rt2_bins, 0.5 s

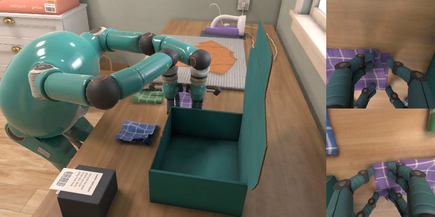R 542 -92 778, 10 6 -99, -1 100 6, 24, tips 0 -21 145, 12 20 147, -12 21 147. L 627 -87 777, -3 4 -100, 0 -100 -4, 24, tips 0 21 145, 12 -21 146, -12 -20 146. Base. Camera 711 -1018 1382, -19 83 -53, 98 22 0

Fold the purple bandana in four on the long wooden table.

0 128 132 128 128 128 128 244 128 133 128 128 121 128 128 121 128 128 132 128 128 128 128 235 128 124 128 128 134 128 128 133 128 128 128 128
